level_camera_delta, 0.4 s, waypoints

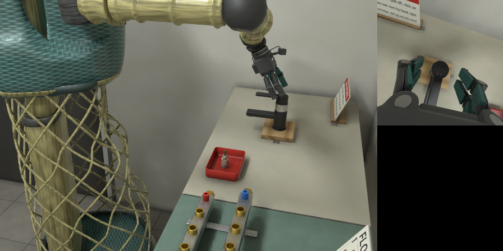R 338 661 1529, 48 86 -14, -28 0 -96, 80. Base. Camera 842, 0 47 88, 100 0 0

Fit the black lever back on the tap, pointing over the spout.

R472437508500500500500 B500500500
